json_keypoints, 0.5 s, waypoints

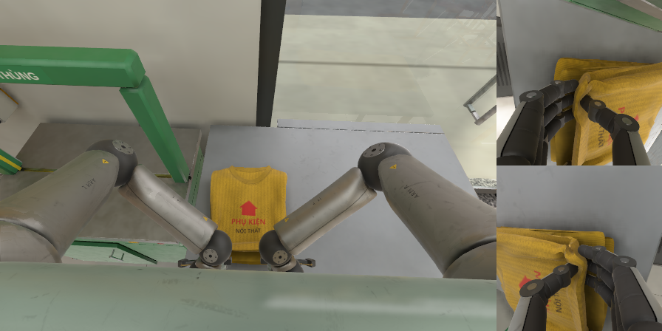R 277 -85 67, 40 0 -91, -91 -3 -40, 6, tips 0 -9 143, 23 7 145, 0 14 147, -23 9 146. L 268 106 68, 41 0 -91, 91 4 41, 6, tips 0 10 143, 23 -9 145, 0 -13 146, -23 -9 146. Base. Head 2 58. Camera 123 3 847, 53 2 -85, 4 -100 0
{"right": {"points": [228.6, -85.2, 177.0, 288.8, -84.6, 72.4, 265.4, -85.3, 62.1], "thumb": [0.0, -9.3, 143.1], "index": [23.0, 7.3, 145.3], "middle": [0.0, 14.0, 147.1], "ring": [-23.0, 9.0, 145.5]}, "left": {"points": [219.7, 106.5, 178.0, 280.0, 106.7, 73.5, 256.7, 105.8, 63.1], "thumb": [0.0, 9.8, 143.1], "index": [23.0, -9.5, 145.1], "middle": [0.0, -13.4, 146.5], "ring": [-23.0, -8.5, 145.6]}, "base": [0.0, 0.0, 0.000], "head": [0.035, 1.014]}

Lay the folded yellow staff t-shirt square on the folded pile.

{"right": {"points": [221.4, -85.6, 172.4, 278.0, -85.1, 66.2, 259.6, -85.7, 58.3], "thumb": [0.0, -0.7, 139.2], "index": [23.0, 5.3, 144.3], "middle": [0.0, 5.0, 143.9], "ring": [-23.0, 5.6, 144.5]}, "left": {"points": [212.2, 107.2, 173.0, 269.0, 107.2, 66.8, 250.4, 106.5, 58.7], "thumb": [0.0, 2.0, 139.8], "index": [23.0, -6.5, 144.7], "middle": [0.0, -5.8, 143.7], "ring": [-23.0, -4.9, 143.7]}, "base": [0.0, 0.1, 0.000]}
